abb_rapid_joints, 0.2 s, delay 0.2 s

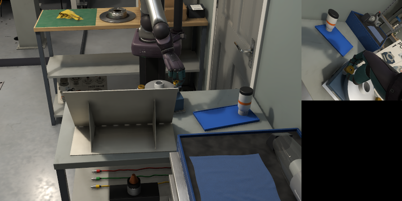R joints 3 29 18 94 14 25 -36, 600 163 125, -1 0 -100, 82 58 -1, 22, tips 14 27 124, 24 63 125, 6 65 125, -10 40 58, -21 40 53. Torso joints 645. Base. Camera 2093 168 958, -84 -7 -53, -8 100 0
MoveAbsJ [3.2,29.3,18.3,93.5,13.7,25.4,-35.6], vmax, fine, tool0;
g_MoveTo 21.7;
Set_thumb [14.0,27.4,123.9];
Set_index [24.4,63.4,125.4];
Set_middle [6.1,64.8,125.2];
Set_ring [-9.6,40.5,58.2];
Set_little [-21.3,40.0,53.0];
Set_torso [644.9];
Set_base [0.0,0.0,0.0];

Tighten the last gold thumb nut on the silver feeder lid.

MoveAbsJ [-33.4,27.4,-18.7,96.3,-8.2,22.7,26.4], vmax, fine, tool0;
g_MoveTo 6.4;
Set_thumb [18.0,46.8,118.0];
Set_index [22.4,53.3,122.3];
Set_middle [6.1,54.3,121.2];
Set_ring [-10.1,41.3,57.0];
Set_little [-21.4,41.2,51.4];
Set_torso [644.1];
Set_base [0.1,0.0,0.0];
